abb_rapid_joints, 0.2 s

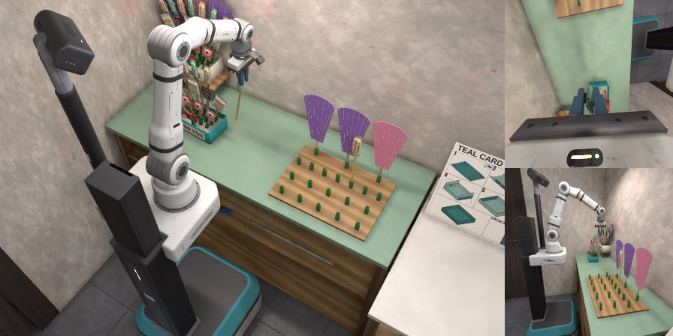R joints 0 12 109 3 58 93, 521 12 363, 1 5 -100, -100 8 -1, 16. Torso joints 594. Base. Camera -595 -819 1566, 50 37 -78, 54 -84 -5
MoveAbsJ [-0.2,12.3,109.3,3.2,57.6,93.1], vmax, fine, tool0;
g_MoveTo 15.5;
Set_torso [594.4];
Set_base [0.0,0.0,0.0];

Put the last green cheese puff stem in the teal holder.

MoveAbsJ [-6.0,13.4,108.0,5.1,57.3,98.2], vmax, fine, tool0;
g_MoveTo 9.8;
